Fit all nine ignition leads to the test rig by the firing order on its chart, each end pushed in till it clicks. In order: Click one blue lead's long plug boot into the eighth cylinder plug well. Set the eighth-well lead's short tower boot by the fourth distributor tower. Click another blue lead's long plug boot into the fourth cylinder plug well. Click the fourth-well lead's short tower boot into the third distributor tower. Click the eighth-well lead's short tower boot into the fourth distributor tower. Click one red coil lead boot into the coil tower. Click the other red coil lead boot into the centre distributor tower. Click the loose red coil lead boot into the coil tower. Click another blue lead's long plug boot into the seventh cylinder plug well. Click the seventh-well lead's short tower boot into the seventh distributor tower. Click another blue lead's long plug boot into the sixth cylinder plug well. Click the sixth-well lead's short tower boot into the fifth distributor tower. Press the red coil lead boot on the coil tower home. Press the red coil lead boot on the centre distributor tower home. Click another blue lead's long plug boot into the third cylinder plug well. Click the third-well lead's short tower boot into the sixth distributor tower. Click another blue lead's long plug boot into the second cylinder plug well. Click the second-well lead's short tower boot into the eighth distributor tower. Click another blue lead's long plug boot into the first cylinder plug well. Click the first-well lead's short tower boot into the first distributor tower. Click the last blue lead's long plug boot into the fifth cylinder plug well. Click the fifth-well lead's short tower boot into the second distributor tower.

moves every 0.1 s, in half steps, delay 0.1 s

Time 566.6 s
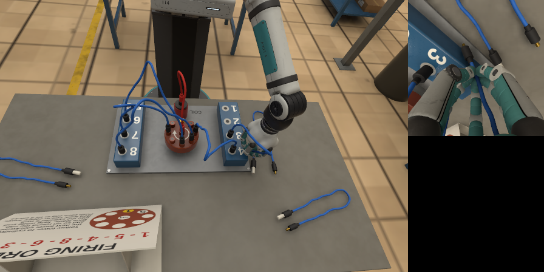C559 R561666340492600504488503401008t500489648i511497648m507510648r493509648l489496648e527554418

Rt500507499i491503500m498498498r506491498l508503501
Rt500509499i490503498r504494497l510503499
Rt500510498i493502497l511503496
R498498501t500510496i490502495m492489496r508489494l511502495
R501488502t500513492i481504491m487482494r513481490l519504491
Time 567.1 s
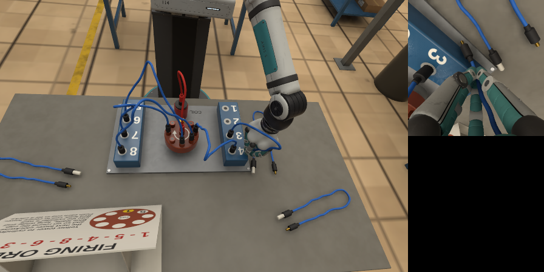C559 R561666340492600504488503401007t500493650i509499651m508511649r493511652l491499651e527554418

R502474504t500517488i473506485m483476488r518475484l526506486
R502460508t500519487i472507483m482476484r520474482l528508483
R499452512t500519488
R497444517
R496438520
